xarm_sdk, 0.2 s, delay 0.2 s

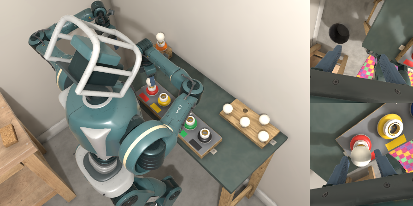R 348 183 127, 0 -1 -100, -34 -94 1, 54. L 314 456 202, 1 0 -100, 22 -97 0, 80. Base. Camera -130 -609 1195, 30 50 -81, 76 -64 -11
right.set_servo_cartesian([348.2, 182.5, 126.7, 179.5, -0.4, -20.2])
right.set_gripper_position(419)
left.set_servo_cartesian([314.3, 455.6, 201.7, 179.9, -0.5, 13.0])
left.set_gripper_position(618)
base.move(0.0, 0.0, 0.0)

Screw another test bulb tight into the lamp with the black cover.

right.set_servo_cartesian([373.4, 120.1, 158.0, 179.6, -0.6, -16.6])
right.set_gripper_position(473)
left.set_servo_cartesian([314.3, 455.5, 201.7, 179.9, -0.5, 13.0])
base.move(0.1, 0.0, 0.0)
